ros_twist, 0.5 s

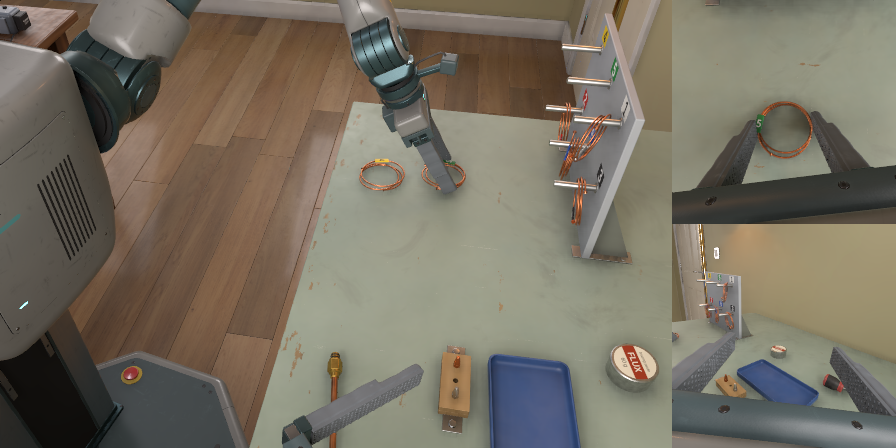R 643 -87 181, 59 80 -7, 80 -59 -6, 128. L 516 480 18, 45 16 -88, 33 -94 0, 72. Camera 638 -363 685, -26 68 -69, 94 35 0

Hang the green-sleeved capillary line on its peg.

right_twist: {linear: {x: -0.001, y: 0.000, z: 0.000}, angular: {x: 0.00, y: 0.00, z: 0.00}}
right_gripper: {position: 0.128}
left_twist: {linear: {x: 0.063, y: 0.008, z: 0.162}, angular: {x: 0.17, y: -0.61, z: -0.09}}
left_gripper: {position: 0.068}
